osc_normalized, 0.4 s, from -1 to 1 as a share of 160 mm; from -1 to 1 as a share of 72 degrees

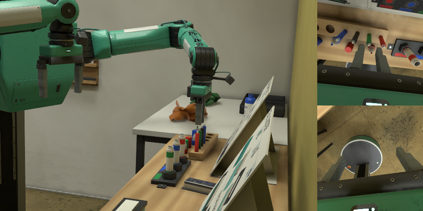R 458 -201 256, 0 0 -100, 0 -100 0, 110. L 609 273 125, 0 0 -100, 31 -95 0, 24. Base. Camera 1361 -1025 453, -57 80 -19, 81 58 4

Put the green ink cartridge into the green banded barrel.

[0.000, 0.000, 0.000, 0.000, 0.000, 0.000, -1.00, -0.004, 0.017, -0.016, -0.004, -0.002, 0.012, 0.55, 0.000, 0.000, 0.000]
